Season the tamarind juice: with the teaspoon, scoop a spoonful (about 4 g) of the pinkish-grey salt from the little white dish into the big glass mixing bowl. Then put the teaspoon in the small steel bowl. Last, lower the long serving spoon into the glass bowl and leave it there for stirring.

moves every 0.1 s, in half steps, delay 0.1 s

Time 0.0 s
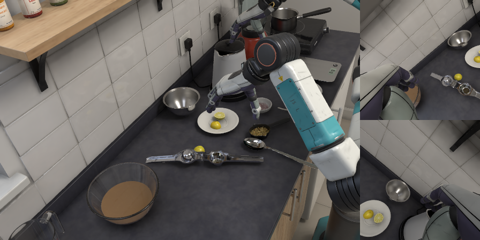C538 R546638526500600500414500552093t515490622i521603619m504605623r487605619l472601598e610599584 L526638434500600500586500448093t515510622i521397619m504395623r487394619l472398598e582644371

hold
R502496500 L502496500
R502488500e494504502 L502488500e494496504
R502476500e490502502 L500476500e492488506
R500466498e490492500 L500466500e492478506
R500458500e492482498 L502458500e492468504
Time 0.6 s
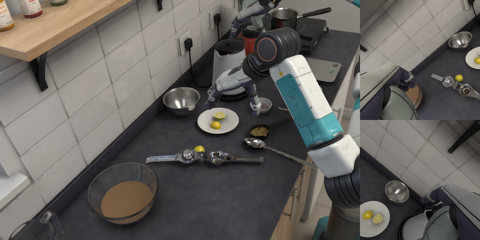C538 R546634526500600500414500552093t515490622i521603619m504605623r487605619l472601598e609598584 L526633434500600500586500448093t515510622i521397619m504395623r487394619l472398598e580641372

R502450500e494478498 L502450500e490462506
R502442500e494472496 L502442500e488456506
R500448500e496470496 L500448500e494456504
R500458500e496472498 L500456500e498460502
R500456500e496470498 L500456500e496462502
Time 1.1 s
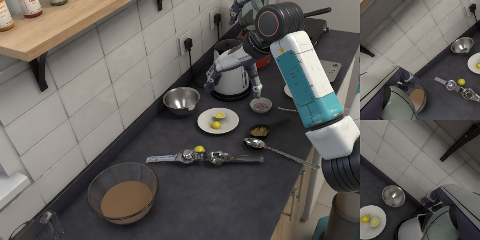C538 R546620526500600500414500552093t515490622i521603619m504605623r487605619l472602598e608591583 L526619434500600500586500449093t515510622i521397619m504395623r487394619l472398598e578629373

R502454500e498468498 L500454500e496460502
R502460500e498472498 L502458500e498464502
R500464500e496474498 L502462500e498468502
R500462500e496472498 L500462500e498466502
R500458500e496470498 L500460500e498464502
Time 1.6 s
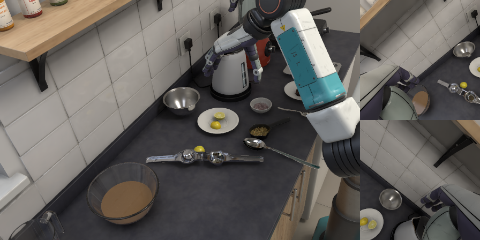C538 R546609526500600500414500552093t515490622i521603619m504605623r487605619l472602598e607583583 L526608434500600500586500449093t515510622i521397619m504395623r487394619l472398598e577619374

R502456500e496470498 L502456500e496462504
R502456500e496470498 L502454500e496460504
R500456500e496470498 L500456500e496462504
R500456500e496470496 L500456500e496462504
R500458500e494474496 L500458500e496464504
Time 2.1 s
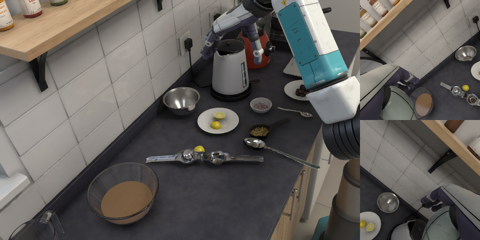C538 R546597526500600500414500551093t515490622i521603619m504605623r487605619l472602598e605575582 L526596434500600500586500449093t515510622i521397619m504395623r487394619l472398598e576608375

R502460500e494476496 L502460500e496466506
R502464500e494478498 L502464500e496472506
R502474500e494488498 L502474500e496482508
R500484500e492502496 L500484500e494492506
Re494510496 L500494500e494500506
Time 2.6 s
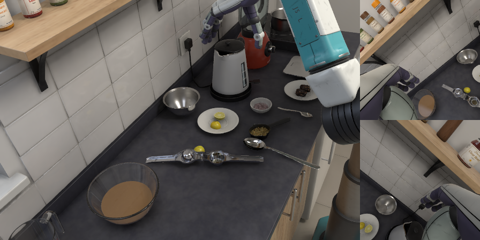C538 R546588526500600500414500552093t515490622i521603619m504605623r487605619l472602598e604571581 L526588434500600500586500449093t515510622i521397619m504395623r487394619l472398598e575602377

hold
hold
hold
R502498500
Li501500500r500504501
Lm501500500r500527503l501512505
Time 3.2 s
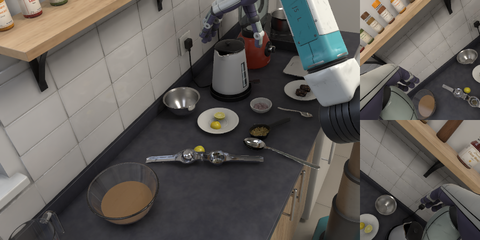C538 R546589526500600500414500552093t515490622i521603619m504605623r487605619l472602598e603572581 L526588434500600500586500449093t515510622i521397619m504395623r487394619l472398598e574602377

Li502500500m502500500r501555491l504538505
Lr503563469l508560489
Lr504548457l509555471
Lr503523469l507534470
Lr501507483l504512478
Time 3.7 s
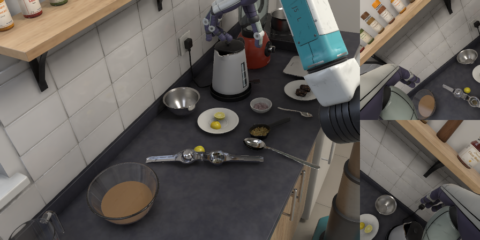C538 R546589526500600500414500552093t515490622i521603619m504605623r487605619l472602598e603572581 L526588434500600500586500449093t515510622i523397619m506395623r491465589l479461586e574602377

hold
L500502502500502500500t500497500i500502501m500503500r500501496l502501495
L502510510500506500500t500494500i500505502m500506500
L502522520500510500500t500491500i500508503m500509500l501500499
L502538530502516500500t500489500i500510503m500511500
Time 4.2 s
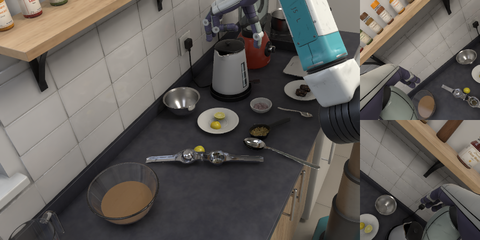C538 R546589526500600500414500552093t515490622i521603619m504605623r487605619l472602598e603572581 L526589435500600500584500446092t515506622i523400620m506399623r491469579l482468571e574604377

L502552542502524500500t500489500i500510502m500511500r500500499
L502566554502530500500t500488500i500511502m500512500
L504574560502534502500t500489500i500511501m500511500
L508578564502536502500t500491500i500511500m500512500
L512580564502536500500t500494500i500509500m500511500
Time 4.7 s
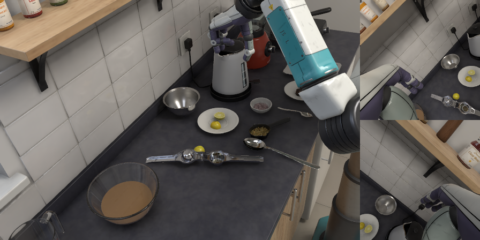C538 R546589526500600500414500552093t515490622i521603619m504605623r487605619l472602598e603572581 L526606449500600501567501426058t515489622i523416623m506416623r491469578l482468570e576614380

L518578564504534500500t500495500i500508500m500512500
L524578564504532500500t500495500i500509500m501511500
L532576564502530502500t500494500i500510500m501511500
L540576562502528502500t500492500m500505500
L544574562502526500500t500492500i500507500m500505500
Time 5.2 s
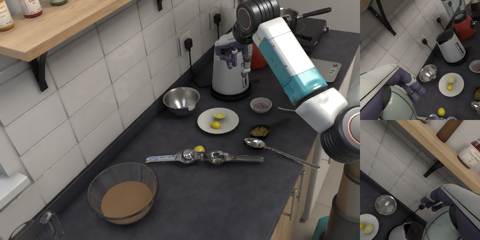C538 R546589526500600500414500552093t515490622i521603619m504605623r487605619l472602598e603572581 L533628466500600502541502409034t515481622i523430623m507433623r491469578l482468570e579622383

L548572560502524500500t500492500i500505500
L548570560502524500500t500495500
L548570560504526500500t500495500
L546570560504526500500t500498499i500502499m500501499
L548572560502526500500t500492497i500504499m500503498r500501498l501500499
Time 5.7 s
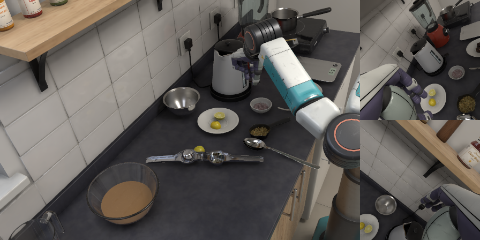C538 R546589526500600500414500552093t515490622i521603619m504605623r487605619l472602598e603572581 L547650485501600504516504401019t515471622i523437623m507437623r491469578l482468570e579631389

L548572560502524500500t499497500i501500500m500499500r500500499l500500501
L548570562502524500500m500499501
L550570560502526502500l500500501
L554570558502528502500t500501500i500499500e514550548
L558566558502528500500
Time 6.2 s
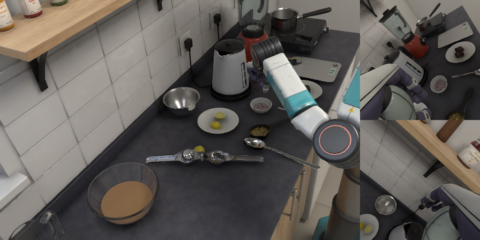C538 R546589526500600500414500552093t515490622i521603619m504605623r487605619l472602598e603572581 L561670501502600505491505401017t515468622i524437623m507437623r491469578l481468571e581644401

L560564556502528500500
L564562554502530500500
L568560554502532500500
L568558554504532500500
L570558552504532500500
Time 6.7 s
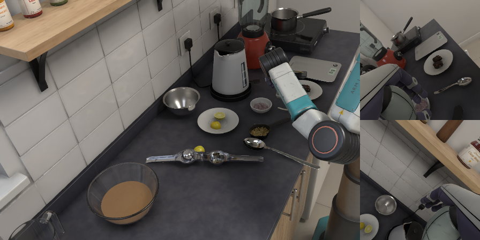C538 R546588526500600500414500552093t515490622i521603619m504605623r487605619l472602598e603572581 L577686515503600506465506406017t515469622i524436623m507437623r491469578l481468570e584654415

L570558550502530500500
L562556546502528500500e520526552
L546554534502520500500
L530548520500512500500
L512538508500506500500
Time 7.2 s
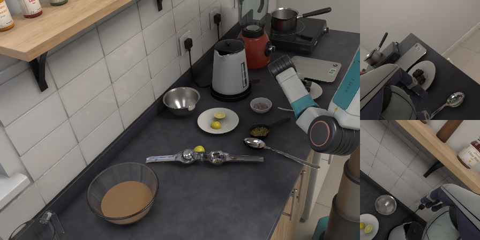C538 R546588526500600500414500552093t515490622i521603619m504605623r487605619l472602598e603572581 L592702527505600506444508418017t515469622i524436623m507437623r491469578l481468570e589660427

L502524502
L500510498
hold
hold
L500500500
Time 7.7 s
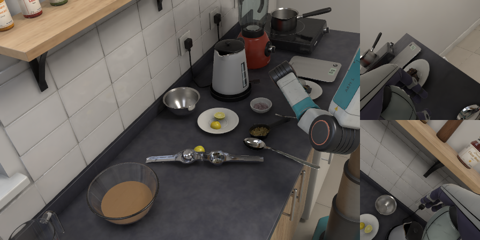C538 R546589526500600500414500552093t515490622i521603619m504605623r487605619l472602598e603572581 L593706528505600506442508419017t515469622i524436623m507437623r491469578l481468570e589660427

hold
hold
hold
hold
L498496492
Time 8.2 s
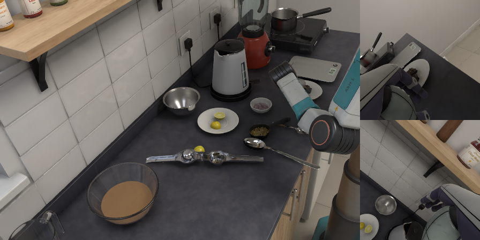C538 R546589526500600500414500552093t515490622i521603619m504605623r487605619l472602598e603572581 L593707528505600506442508419017t515469622i524436623m507437623r491469578l481468570e590660427

L496494480
L494494464
L492492450502502500500
L484492436
L480496428500502500500
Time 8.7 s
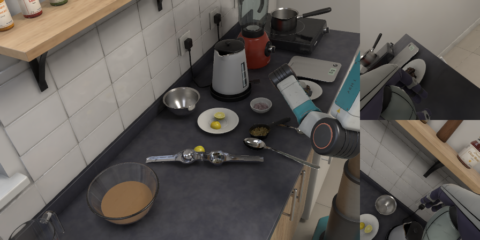C538 R546589526500600500414500552093t515490622i521603619m504605623r487605619l472602598e603572581 L591705517505600507442508419017t515469622i524436623m507437623r491469578l481468570e588656417

L476498434
L480500444
L484502462
L490502476
L494500488
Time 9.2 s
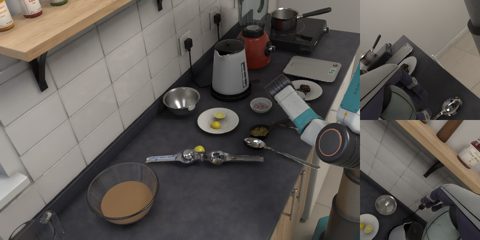C538 R546589526500600500414500552093t515490622i521603619m504605623r487605619l472602598e603572581 L586705504505600507441509420017t515469622i524436623m507437623r491469578l481468570e587650405

hold
hold
L502502500
L502512500
L502524498500498500500
L502532496500496500500
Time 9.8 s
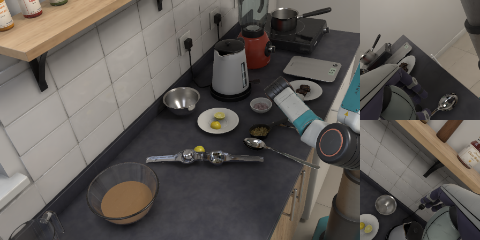C538 R546589526500600500414500552093t515490622i521603619m504605623r487605619l472602598e603572581 L586708503505600507442508419017t515469622i524436623m507437623r491469578l481468570e587650405

L502536496498496502500
L502534498
L500528500500498500500
L500520500500498500500
L502514500
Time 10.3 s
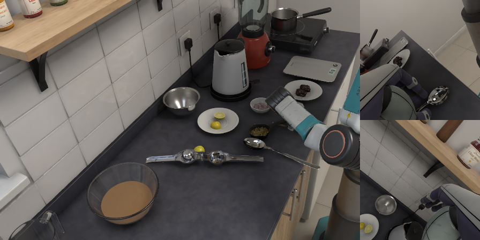C538 R546589526500600500414500552093t515490622i521603619m504605623r487605619l472602598e603572581 L586716502504600506444507418017t515469622i524436623m507437623r491469578l481468570e590652406

L502510500
hold
L502502498
Lt500500501
L500500500
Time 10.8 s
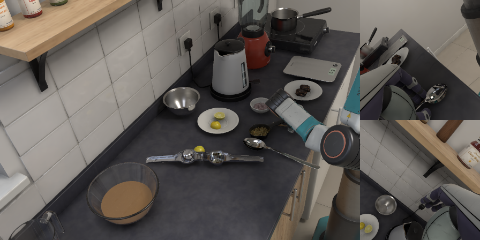C538 R546589526500600500414500552093t515490622i521603619m504605623r487605619l472602598e603572581 L586717502504600506444507418017t515468622i524436623m507437623r491469578l481468570e590652406

hold
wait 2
Lt500497500i500502500m500504500
Lt500495500i500504500m500506500
L502500500m500506500
Lt500496500i500504499m500506500
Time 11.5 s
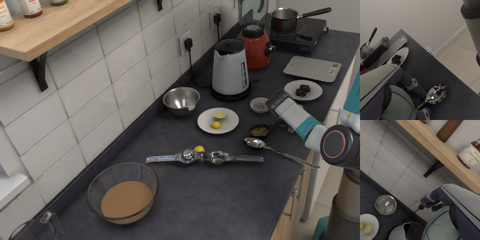C538 R546589526500600500414500552093t515490622i521603619m504605623r487605619l472602598e603572581 L586717502504600506444507418009t515464622i524439623m507442623r491469578l481468570e590652406

Lt500496500i500505499m500506500
Lt500496500m500506500
Lt500501500i499500500m500501499
Lt500496498i499497501m499503498l501500500
Lt501491496i499499500m499505497r500501496l501500497
